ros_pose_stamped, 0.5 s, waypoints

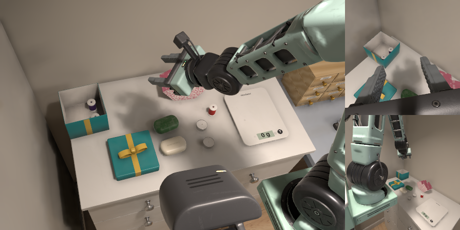R 627 125 353, 64 46 -61, 71 -67 24, 58. Camera 99 298 1016, 50 -21 -84, -28 -96 7
pose: {position: {x: 0.6266, y: 0.1247, z: 0.3533}, orientation: {x: -0.802, y: -0.402, z: -0.436, w: 0.069}}
gripper: {position: 0.0581}

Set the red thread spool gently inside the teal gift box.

pose: {position: {x: 0.6492, y: -0.0100, z: 0.2314}, orientation: {x: -0.874, y: -0.388, z: -0.282, w: 0.071}}
